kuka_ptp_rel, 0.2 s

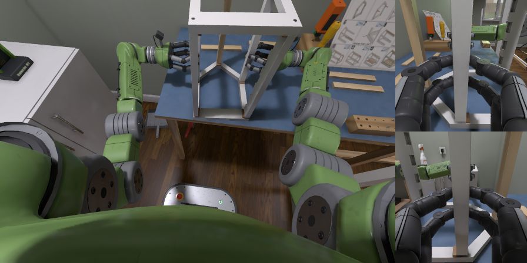R joints 17 47 29 12 150 -148 57, 626 -122 136, -10 99 1, 99 10 1, 15, tips 18 -15 145, 18 16 145, -18 15 145, -18 -15 145. L joints 15 15 54 32 134 -123 53, 605 81 137, 10 -100 -1, -100 -10 -2, 15, tips 19 15 145, 18 -16 145, -18 -15 145, -18 15 145. Torso joints 483. Base. Camera 92 8 548, 44 6 -90, 13 -99 0

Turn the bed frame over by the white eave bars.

R: PTP_REL {A1 0.03, A2 0.98, A3 -1.24, A4 -0.71, A5 -0.39, A6 0.00, A7 -0.99}
R: GRIP(0.3)
L: PTP_REL {A1 -0.03, A2 0.23, A3 -0.37, A4 -0.37, A5 -0.09, A6 0.12, A7 -0.41}
L: GRIP(0.2)
